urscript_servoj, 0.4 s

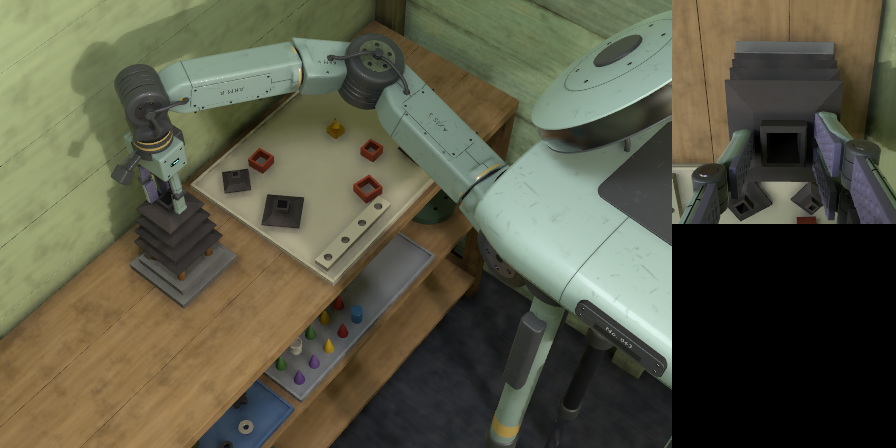R joints 8 107 -85 74 -75 99 -27, 732 306 957, 0 -1 -100, 99 10 0, 41. Torso joints 613. Base. Camera -179 793 2247, 42 -41 -81, -70 -71 -1
servoj([0.1310, 1.8659, -1.4911, 1.2968, -1.3065, 1.7322, -0.4765])
rq_move(167)
set_torso([0.613])
set_base([0.000, 0.000, 0.0000])

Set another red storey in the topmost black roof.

servoj([0.1385, 1.8852, -1.4739, 1.2919, -1.2923, 1.7539, -0.4987])
set_base([0.000, 0.000, -0.0001])
